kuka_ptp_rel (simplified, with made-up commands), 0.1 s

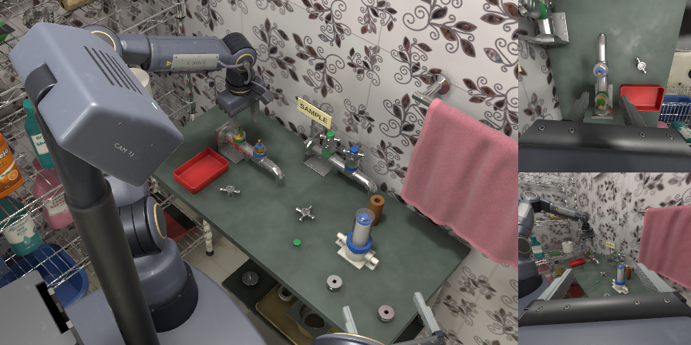R joints 49 4 -2 134 60 88 26, 309 -209 294, 45 89 -7, 89 -44 6, 110. L joints 60 35 58 92 127 -69 -76, 465 399 159, 7 1 -100, -100 -6 -7, 54. Torso joints 499. Base. Camera -113 -440 1123, 39 53 -75, 80 -60 0

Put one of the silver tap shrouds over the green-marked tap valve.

L: PTP_REL {A1 -1.75, A2 -1.34, A3 -0.44, A4 3.63, A5 -0.04, A6 2.38, A7 7.02}
